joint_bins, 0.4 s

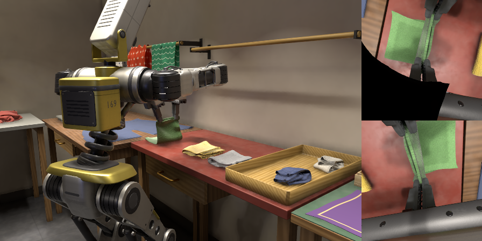R joints 95 18 -93 83 96 -87 -89, 477 -33 886, 0 4 -100, 44 90 4, 4. L joints 80 22 -78 120 65 -95 67, 391 9 886, 34 -12 -93, -44 -90 -4, 5. Torso joints 318. Base. Camera -792 -679 1130, 88 43 -18, 43 -90 -2

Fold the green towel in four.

128 128 128 128 128 128 128 5 128 128 128 128 128 128 128 0 128 128 128 128
